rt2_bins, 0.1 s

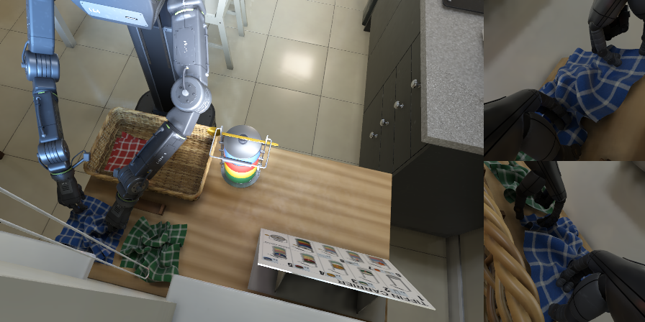R 625 -16 14, 5 2 -100, 89 44 6, 23, tips 12 22 105, 19 57 106, 5 58 105, -8 33 55, -18 33 50. L 652 126 13, 4 -2 -100, -91 42 -4, 28, tips 13 -20 104, 20 -61 105, 5 -60 105, -8 -34 54, -18 -33 49. Base. Camera 839 524 1069, -42 -5 -91, -22 97 4

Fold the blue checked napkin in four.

0 128 128 128 128 128 128 179 128 129 128 128 128 128 128 128 128 128 128 128 128 128 128 128 128 128 128 128 128 204 128 128 128 128 129 128 128 129 128 128 128 127 129 128 127 128 128 128
